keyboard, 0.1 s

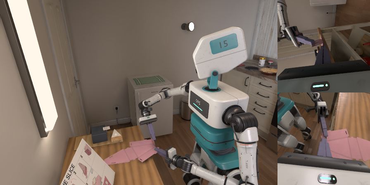R 62 784 1027, 24 71 -66, -94 1 -33, 0. L 75 834 965, -60 19 78, 12 98 -14, 1. Base. Camera 846, -2 38 92, 100 6 0

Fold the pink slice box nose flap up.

R> d5 w2 L> x1
